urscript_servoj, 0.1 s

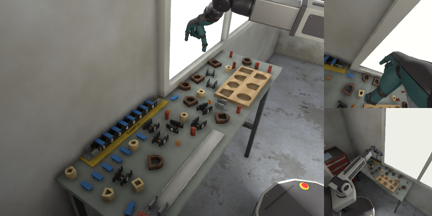R joints -29 96 114 -20 -64 34, 678 300 295, 0 0 -100, 100 -2 0, 62, tips 15 -8 122, 16 102 119, 6 36 87, -9 32 78, -18 33 71. Torso joints 689. Base. Camera -68 1010 761, 63 -46 -62, -59 -81 0
servoj([-0.5070, 1.6731, 0.114, -0.3456, -1.1195, 0.5888])
rq_move(86)
set_thumb([0.015, -0.008, 0.122])
set_index([0.016, 0.102, 0.119])
set_middle([0.006, 0.036, 0.087])
set_ring([-0.009, 0.032, 0.078])
set_little([-0.018, 0.033, 0.071])
set_torso([0.689])
set_base([0.000, 0.000, 0.0000])

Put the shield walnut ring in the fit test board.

servoj([-0.5902, 1.6421, 0.116, -0.4230, -1.1415, 0.7399])
rq_move(120)
set_thumb([0.015, 0.002, 0.122])
set_index([0.015, 0.093, 0.122])
set_middle([0.007, 0.036, 0.086])
set_ring([-0.009, 0.031, 0.078])
set_base([0.000, 0.000, -0.0002])
